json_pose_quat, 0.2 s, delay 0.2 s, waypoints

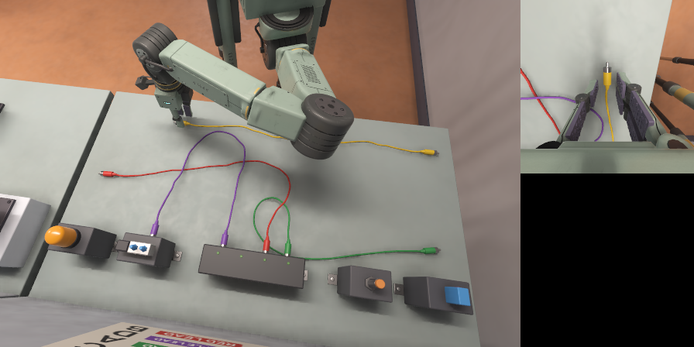R 315 -322 42, -3 -8 -100, -92 38 0, 30. Base. Camera 793 -204 677, -37 8 -93, 24 97 -1
{"arm": {"position": [0.315, -0.322, 0.042], "rotation": [0.036, 0.556, -0.830, 0.024], "gripper": 0.030}, "base": [0.000, 0.000, 0.000]}

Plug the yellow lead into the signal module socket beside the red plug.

{"arm": {"position": [0.314, -0.324, 0.022], "rotation": [0.037, 0.556, -0.830, 0.026], "gripper": 0.000}, "base": [-0.001, 0.000, 0.000]}
